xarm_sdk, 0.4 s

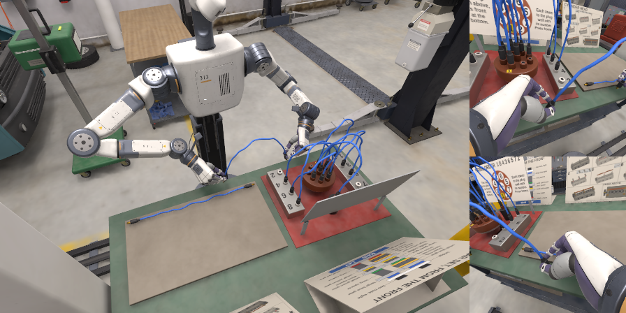R 370 -90 70, 6 72 -69, 100 -9 0, 3, tips 16 34 125, 15 60 126, 7 45 63, -10 42 56, -22 42 51. L 377 221 65, -7 -71 -70, -100 9 0, 3, tips 15 -34 124, 15 -60 126, 7 -45 63, -10 -43 56, -22 -42 51. Base. Camera 1010 -290 902, -63 26 -73, 41 91 -4
right.set_servo_cartesian([369.9, -90.0, 70.2, -179.7, -46.1, 84.8])
right.set_gripper_position(26)
right.move_thumb(15.9, 34.2, 124.6)
right.move_index(15.5, 59.6, 126.2)
right.move_middle(6.6, 44.8, 62.5)
right.move_ring(-10.0, 42.0, 56.2)
right.move_little(-21.7, 41.6, 51.1)
left.set_servo_cartesian([376.5, 221.0, 65.4, 180.0, -45.6, -95.3])
left.set_gripper_position(25)
left.move_thumb(15.4, -34.3, 124.4)
left.move_index(15.5, -59.6, 126.2)
left.move_middle(6.7, -44.7, 62.8)
left.move_ring(-10.1, -42.8, 55.6)
left.move_little(-21.8, -41.6, 50.6)
base.move(0.0, 0.0, 0.0)

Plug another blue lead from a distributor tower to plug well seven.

right.set_servo_cartesian([382.5, 10.1, 83.6, -180.1, -55.7, 83.9])
right.set_gripper_position(0)
right.move_thumb(17.0, 46.7, 120.9)
right.move_index(17.4, 46.8, 122.2)
right.move_middle(6.5, 44.8, 63.2)
right.move_ring(-10.4, 41.5, 56.7)
right.move_little(-21.0, 40.8, 51.7)
left.set_servo_cartesian([383.0, 283.1, 73.3, 179.6, -55.8, -94.9])
left.set_gripper_position(0)
left.move_thumb(16.4, -47.4, 120.4)
left.move_index(17.5, -45.6, 121.1)
left.move_middle(6.7, -44.7, 63.4)
left.move_ring(-10.3, -43.1, 55.3)
left.move_little(-21.3, -41.6, 50.6)
base.move(0.0, 0.1, 0.0)
